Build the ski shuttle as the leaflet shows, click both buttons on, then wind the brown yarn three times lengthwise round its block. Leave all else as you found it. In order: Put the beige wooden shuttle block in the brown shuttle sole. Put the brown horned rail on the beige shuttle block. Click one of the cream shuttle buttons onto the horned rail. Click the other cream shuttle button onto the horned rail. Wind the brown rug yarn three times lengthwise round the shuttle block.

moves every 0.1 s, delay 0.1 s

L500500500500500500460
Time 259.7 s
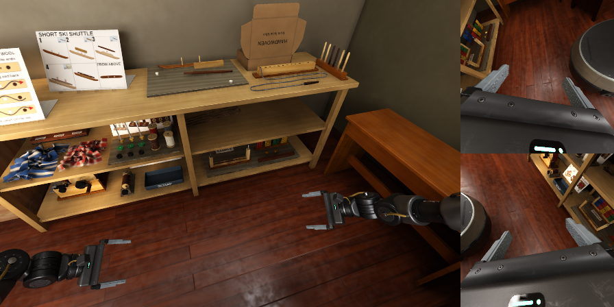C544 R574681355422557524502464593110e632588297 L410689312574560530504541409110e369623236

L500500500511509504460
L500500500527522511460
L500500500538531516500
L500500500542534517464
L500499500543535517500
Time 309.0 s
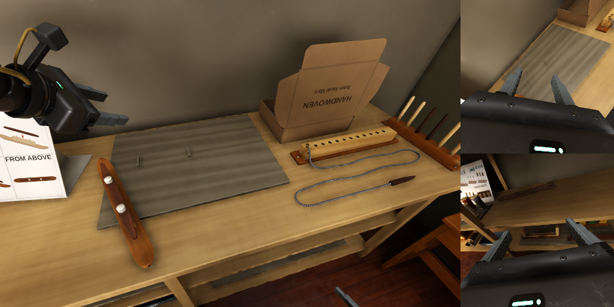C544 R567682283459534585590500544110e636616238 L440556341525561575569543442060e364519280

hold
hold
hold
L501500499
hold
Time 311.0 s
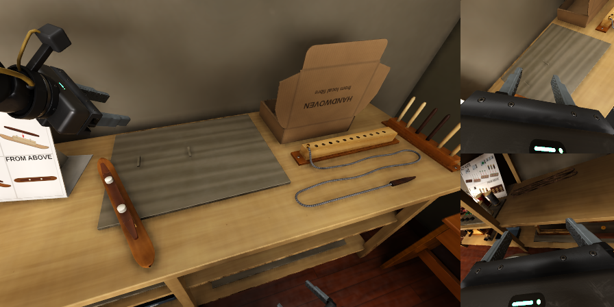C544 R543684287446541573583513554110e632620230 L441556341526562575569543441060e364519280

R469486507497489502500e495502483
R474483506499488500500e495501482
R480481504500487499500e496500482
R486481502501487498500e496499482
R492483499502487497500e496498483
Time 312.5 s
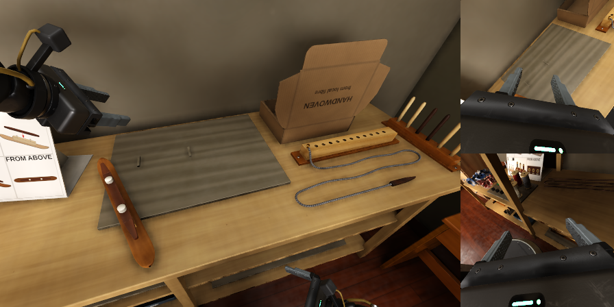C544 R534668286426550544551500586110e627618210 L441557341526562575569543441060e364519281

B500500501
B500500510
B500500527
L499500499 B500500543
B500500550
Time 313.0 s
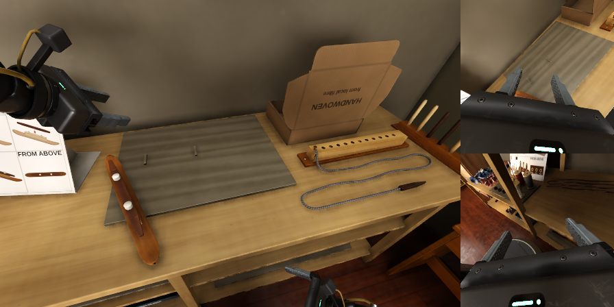C544 R533668286426550544551500586110e627618210 L440557341525562575569543441060e364519280

L498500499 B500500545
B500500530
B500500511
R501500500 L503500501
L502500501
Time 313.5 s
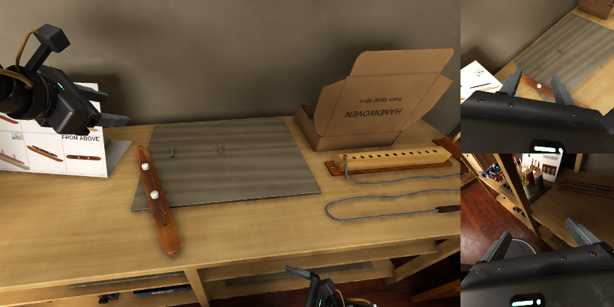C544 R534668286426550544551500586110e627618210 L440557341526561575569543441060e364519280

hold
hold
hold
hold
hold
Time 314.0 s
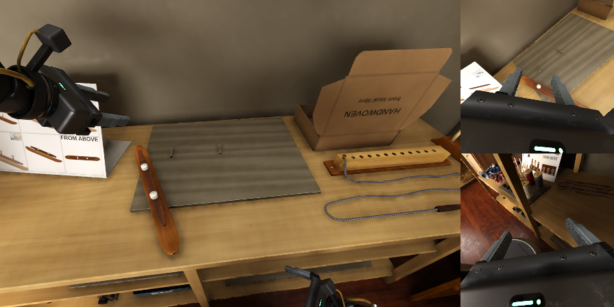C544 R534668286426550544551500586110e627618210 L441557341526562575569543441060e364519280

R500502500 L500502500
R500506500e500507500 L500506500e500507500
R500512500e500513500 L500513500e500513500
R500518500e500519500 L500519500e500519500
R500523500e499521500 L500523500e500522500
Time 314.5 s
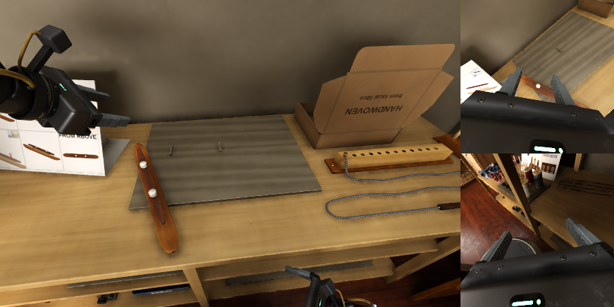C544 R534668286426550544551500586110e627618210 L441557341526562575569543441060e364519281

R500527500e498523500 L500526500e500524501
R500524500e499522500 L500524500e500523501
R500523500e499522500 L500523500e500523500
R500521500e500522500 L500520500e500521500
R500521500e500521500 L500520500e500521500
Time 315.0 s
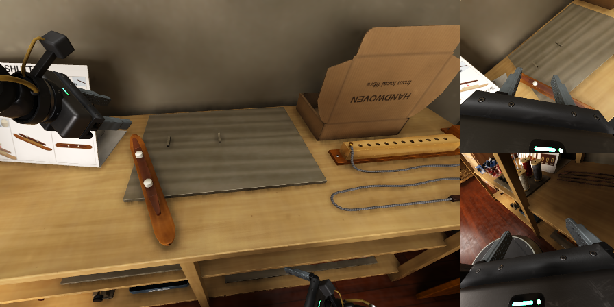C544 R534670286426550544551500586110e626619210 L441558341526562575569543441060e364520281

R500519500e501520500 L500519500e500520500
R500521500e500521500 L500521500e500521500
R500522500e500521500 L500522500e500521500
R500520500e500521500 L500521500e500520500
R500520500e501521500 L500520500e500521500
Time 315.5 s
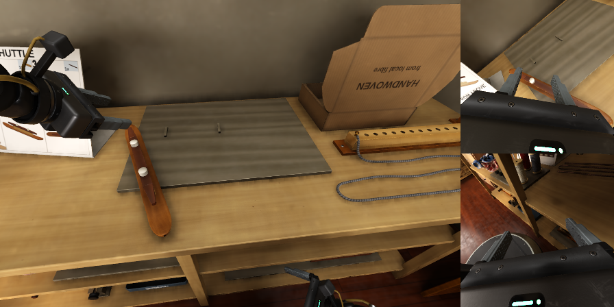C544 R534670286426550544551500586110e626619210 L441559341526562575569543441060e364520281

R500522500e500522500 L500521500e500522500
R500521500e500521500 L500521500e500521500
R500520500e500521500 L500521500e500520500
R500520500e501521500 L500520500e500521499
R500521500e501522500 L500520500e500521499
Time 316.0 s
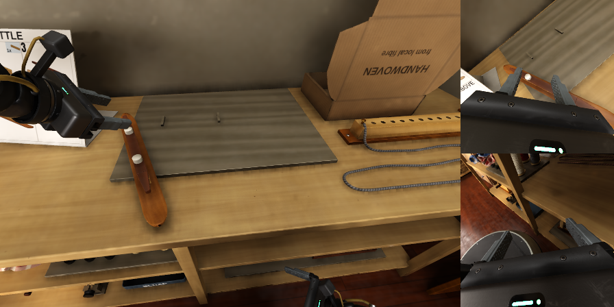C544 R534669286426550544551500586110e626619210 L441558341526562575569543441060e364520281

R500519500e502521500 L500519500e500521499
R500514500e502518500 L500514500e500517499
R500508500e502510500 L500508499e500510499
hold
hold
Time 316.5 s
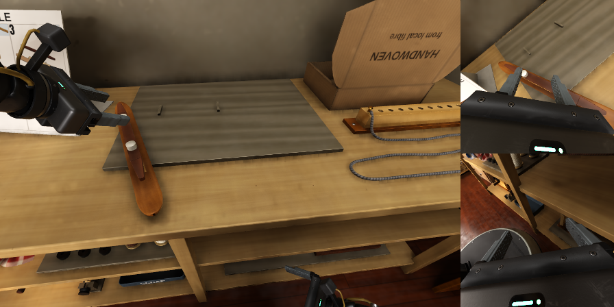C544 R534668286426550544551500586110e627618210 L441556341526561575569543441060e364519280

hold
hold
hold
R488500517500500500460 L500500500
R477499534500500500460
R471499544500500500460
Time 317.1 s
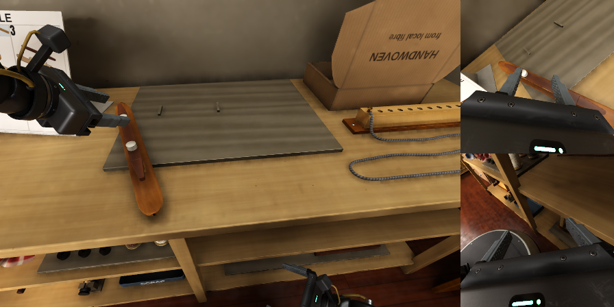C544 R529668293426550545551500586106e624624216 L440557341526562575569543441060e364519281

R470499544500500500460
R470499543500500500460
R470499543500500500463
R471499542
R471499543
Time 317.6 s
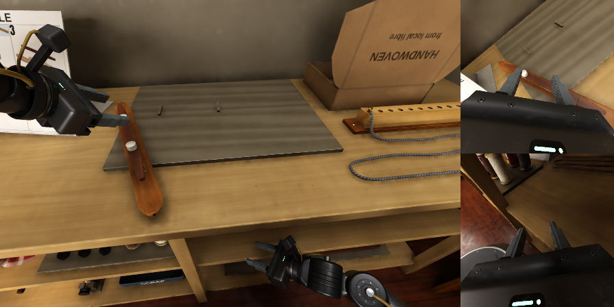C544 R514668315426550545552500586040e610638239 L440557341526562575569543441060e364519280

R471499543
R471499542e467512542
R471499542e466509540
R471498543e466505541
R471498542e467500540
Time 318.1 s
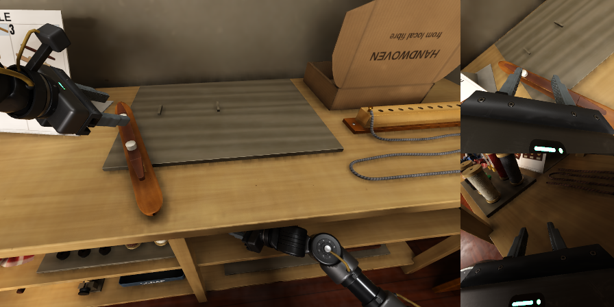C544 R499667337426550545551500586040e593643260 L440556341526562575569543441060e364519280

R471499543e466498540
R471499543e466496539
R471499542e467493538
R470499543e466489538
R473499540e468487534
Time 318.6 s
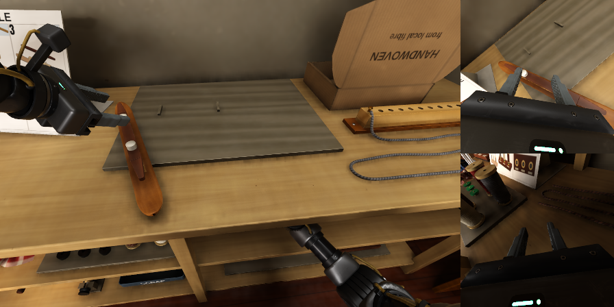C544 R483667360425550544551500586040e576640281 L440557341526562575569543441060e364519280

R483499526
hold
hold
hold
hold
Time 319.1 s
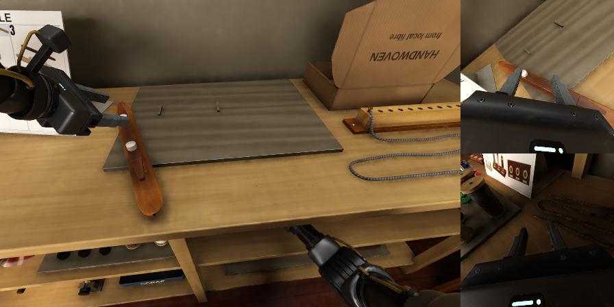C544 R479666366426550545551500586040e570638286 L440557341526562575569543441060e364519281

R486507510500501500493e489495511
R471514519e480487525
R465518522500501500500e475482531
R471518520500502499500e476481527
R480516514e479486518
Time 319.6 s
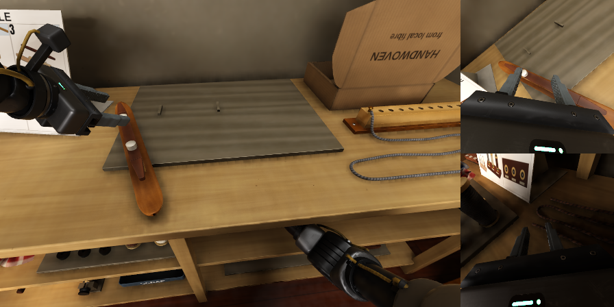C544 R467673374426550546553500585033e561631297 L441557341526562575569542441060e364519280

R489513508e486491511
R496509503e494496505
hold
hold
R500500500500500500467
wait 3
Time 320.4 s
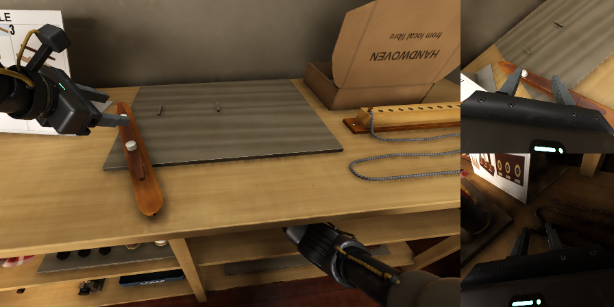C544 R464676376427550546553500584033e558629300 L440557341526562575569543441060e364519280

hold
hold
hold
hold
hold
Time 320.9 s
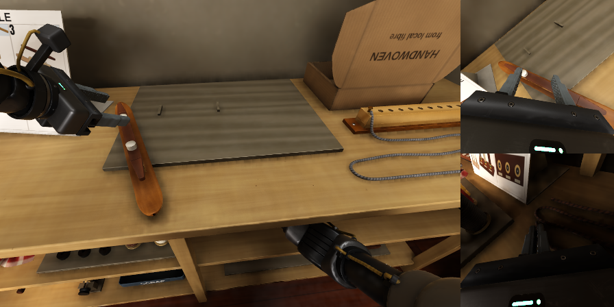C544 R464676376427550546554500584004e558629300 L440557341526562575569543441060e364519280

hold
R505491492
R511482484
R518479477
R522483471
R526491465
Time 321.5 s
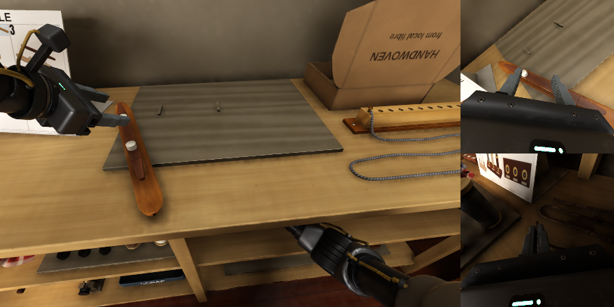C544 R470669368427550546554500584004e570633294 L440557341526562575569542441060e364519280

R530497460
R532499458e540512467
R532500457500499501500e539509465
R532500458e538506466
R532500458e539502466
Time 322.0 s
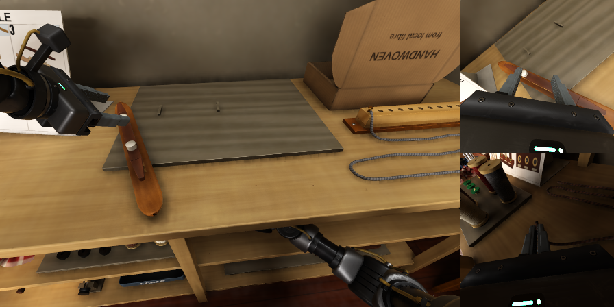C544 R487668346427550546553500585004e590638277 L440557341526562575569542441060e364519280

R532500458500499500500e537500466
R532500457e537497465
R532500458
R531500458
R531500458
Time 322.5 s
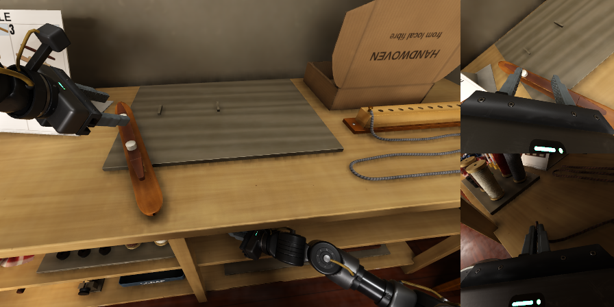C544 R503668324426550545552500585004e609636259 L440556341526562575569542441060e364519280

R532500458
R532500458
R532500458500499500500
R531500457
R532500457
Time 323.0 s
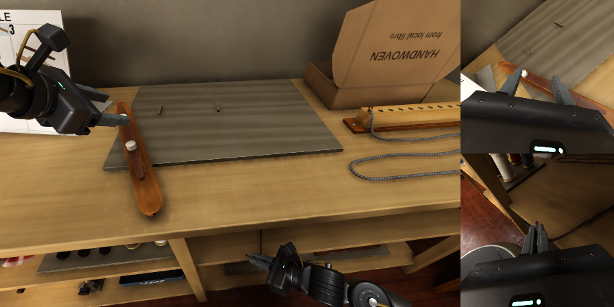C544 R519668302426550544552500586004e627625240 L440556341526562575569542441060e364519280

R532500458
R530500461
R519500474
hold
hold
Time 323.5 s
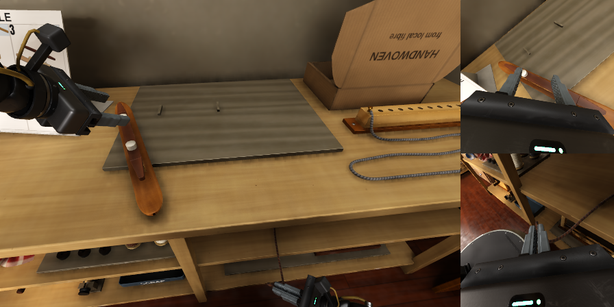C544 R531667287426550545552500586004e637614228 L440556341526562575569543441060e364519281

hold
hold
R500499500 L500499500
R500497500e500496499 L500497500e500496500
R500493500e500493499 L500493500e500493500
R500489500e500489500 L500489500e500489500
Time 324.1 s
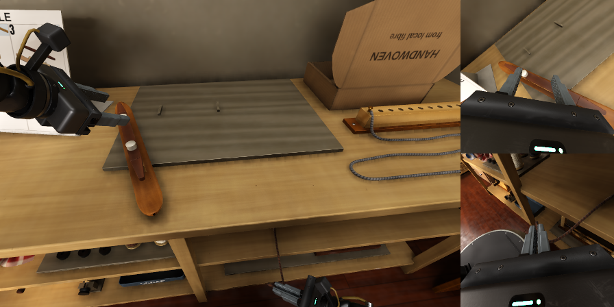C544 R531667287426550545552500586004e637613228 L440556341526562575569543441060e364518280

R500486500e500486500 L500486500e500486500
R500483500e500482500 L500483500e500482500
R500480500e500480500 L500480500e500480500
R500476500e501478500 L500476500e500478500
R500473500e502477501 L500473500e501476499
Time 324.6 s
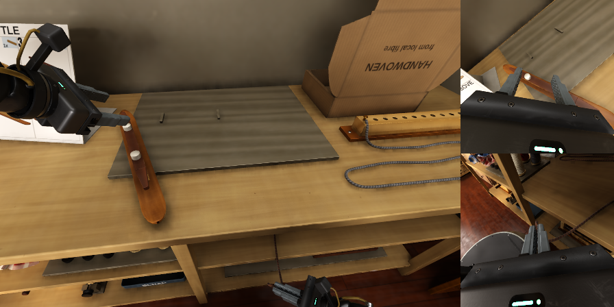C544 R531667287426550545552500586004e637613228 L440556341526562575569543441060e364518280

R500475500e501478500 L500475500e500477500
R500478500e500478500 L500477500e500478500
R500478500e500478500 L500478500e500478500
R500478500e500478500 L500478500e500478500
R500479500e500478500 L500478500e500478500
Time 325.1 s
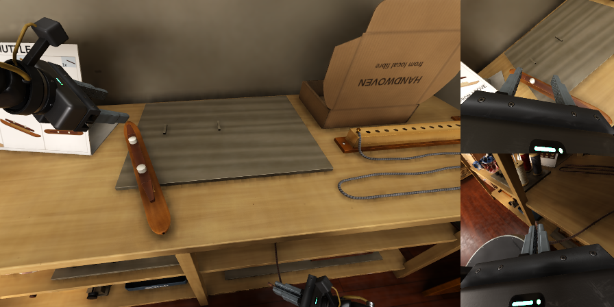C544 R531666287426550545552500586004e637612228 L441555341526562575569542441060e364517280

R500478500e500478500 L500478500e500478500
R500479500e500479500 L500479500e500479500
R500480500e500479500 L500480500e500480500
R500479500e500479500 L500479500e500479500
R500479500e500479500 L500479500e500479500
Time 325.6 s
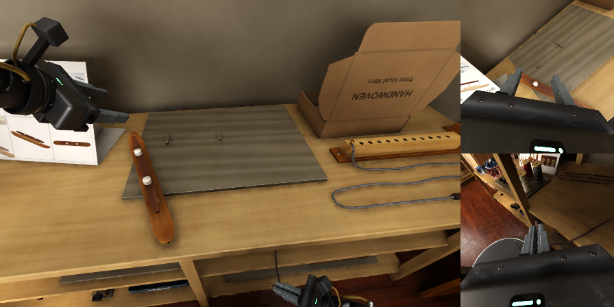C544 R531666287426550545552500586004e637612229 L441555341526562575569542441060e364517280

R500479500e500479500 L500479500e500479500
R500479500e500479500 L500479500e500479500
R500479500e500479500 L500479500e500479500
R500480500e500479500 L500479500e500479500
R500480500e500479500 L500480500e500479500
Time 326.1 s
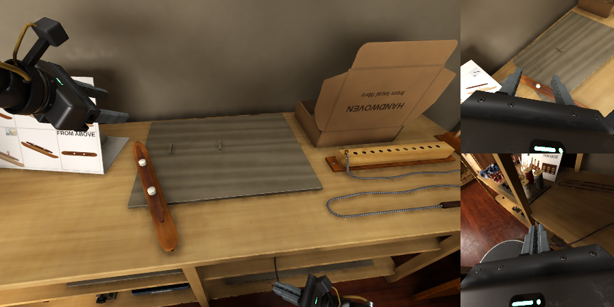C544 R531666287426550545552500586004e637612229 L441555341526562575569543441060e364517280

R500477500e500478500 L500478500e500478500
R500478500e500478500 L500478499e500478500
R500479500e500478499 L500478499e500479500
R500478500e500478500 L500478500e500478500
R500478500e500478500 L500478500e500479500
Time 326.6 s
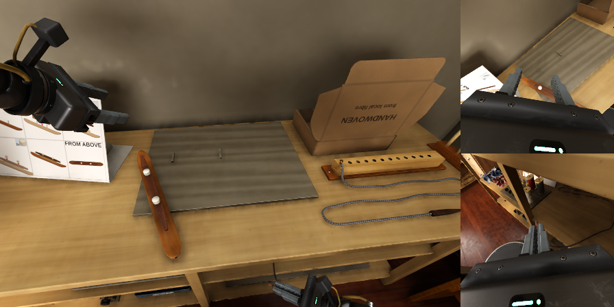C544 R531666287426550545552500586004e637612229 L441555341526562575569543441060e364517280

R500478500e500478500 L500478500e500478500
R500477500e500478500 L500477500e500478500
R500479499e500478500 L500478500e500478500
R500479500e500478500 L500478500e500478500
R500479500e500478500 L500479500e500479500
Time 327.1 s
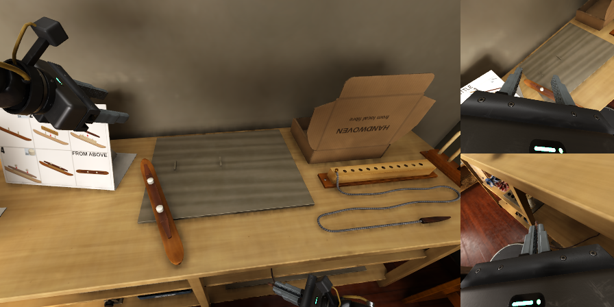C544 R531666287426550545552500586004e637612229 L441555341526562575569543441060e364517280

R500477500e500478500 L500478500e500478500
R500478500e500478500 L500479500e500479500
R500478500e500478500 L500478500e500478500
R500478500e500478500 L500478500e500478500
R500478500e500478500 L500477500e500478500
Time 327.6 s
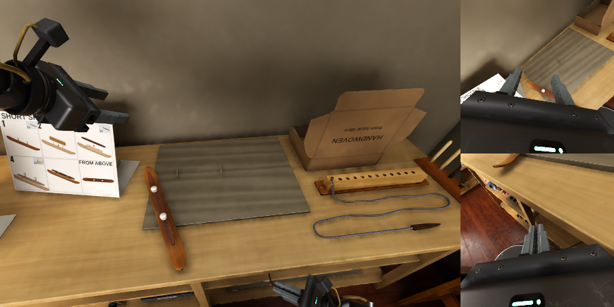C544 R531666287426550545552500586004e637612229 L441555341526562575569543441060e364517280

R500479500e500478499 L500478500e500478500
R500479500e500478499 L500479500e500478500
R500479500e499479499 L500480500e500479500
R500482500e499480500 L500483500e500481501
R500486500e498483500 L500486500e499484501
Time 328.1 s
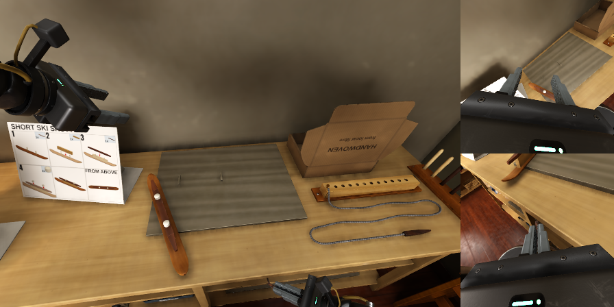C544 R531666287426550545552500586004e637613228 L441555341526562575569543441060e364518280

R500490500e499488500 L500490500e499488501
R500493500e500493500 L500494499e500493500
L500497499
L500498500
hold
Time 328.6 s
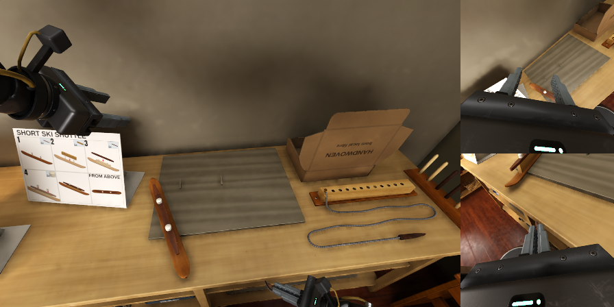C544 R531668287426550545552500586004e637614228 L441557341526562575569543441060e364519281

hold
hold
B500500505
B500500518
R499499500 B500500536
L498500499 B500500551
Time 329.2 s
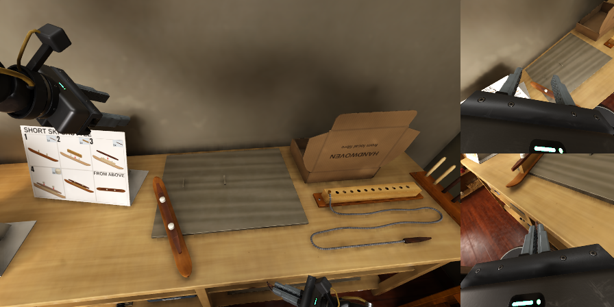C544 R531668287426550545552500586004e636614228 L440556341525562575569543441060e364519280

L497500499 B500500560
B500500562
R499500500 L499499499 B500500557
R500500500 B500500544
L502499500 B500500527
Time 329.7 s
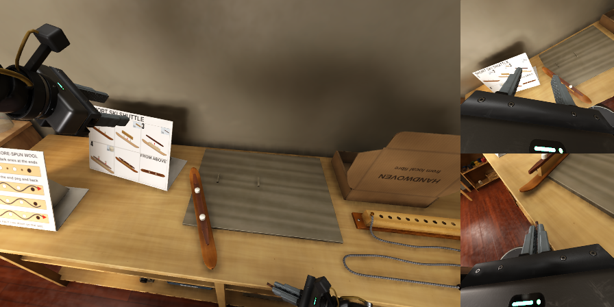C544 R531667287426550545552500586004e637614229 L440556341526561575569542441060e364519280

hold
R502500500 L503500501
hold
hold
hold
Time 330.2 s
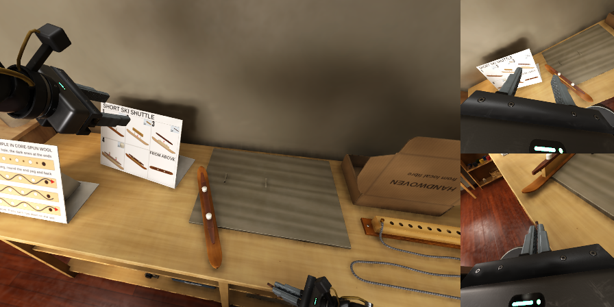C544 R531668287426550545552500586004e636614228 L441556341526562575569543441060e364519280

hold
hold
hold
R478499503499498498500 L501500500495487484500e500487490
R455499506498496496500 L500500500489474468500e500482486
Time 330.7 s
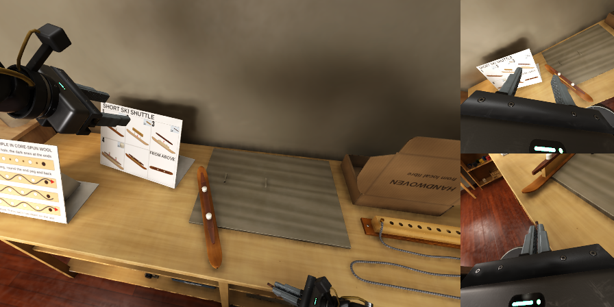C544 R528668287426551544551500586004e634616229 L441557341526562575575536445060e364517279

R442498507498495495500 L498499500486467460500
R442498507498495495500 L498500500486466459500
R442498508498494495500 L499500500486466459500
R444498508497494496500 L501500500486467460500e500497498
R444497508497495496500 L501500500486466459500
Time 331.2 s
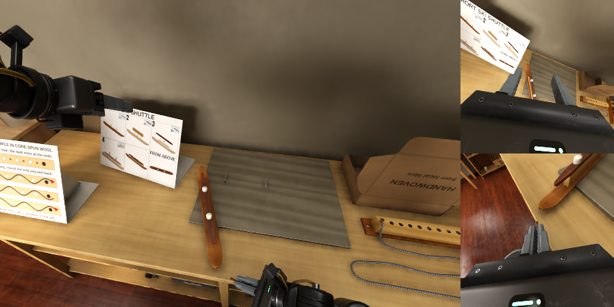C544 R499667291427558535543499590004e610637241 L441557341526562574593463498060e364514277

R444498507498495495500 L501499500486466459500
R444497507498495495500 L499500500486466459500
R444498509498495495500 L499500500486466459500
R449498517498497496500 L499500500486466460500e500497498
R457499527498499496500 L501500500486467460500
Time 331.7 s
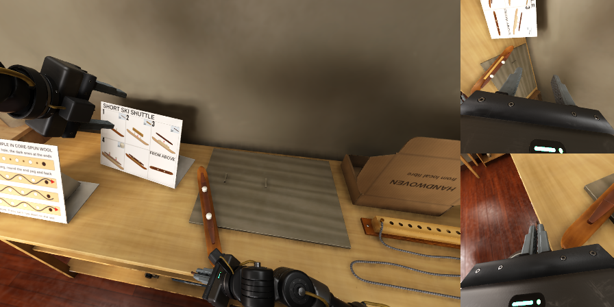C544 R470666297429565528536499593004e581646261 L441557341525562574530422555060e365514277

R471499540498504497500 L501500500486467460500
R485500550498508499500 L501500500486467460500
R493501555499510500500e481494522 L500500500486466459500e500498498
R496501557500511499500e482493520 L501499500486466459500
R497500556500511499500e482492521 L501499499486467460500
